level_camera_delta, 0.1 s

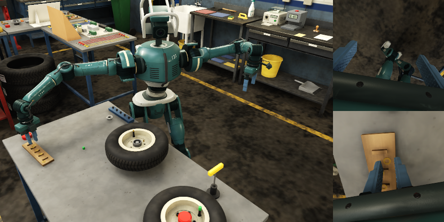R -700 879 1116, -1 100 1, 54 0 84, 22. L 482 677 1381, 0 100 0, -61 0 -79, 110. Base. Camera 922, 0 53 85, 100 -1 0

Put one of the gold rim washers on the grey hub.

R501502498500505500500 B500500500
